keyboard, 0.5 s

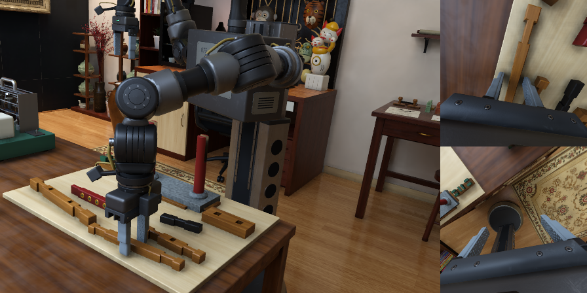R -321 113 1345, 0 100 -1, -60 0 80, 110. L -134 422 664, 0 100 0, 47 0 88, 40. Camera 1209, 3 30 95, 100 -9 0

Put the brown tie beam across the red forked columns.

L> x40
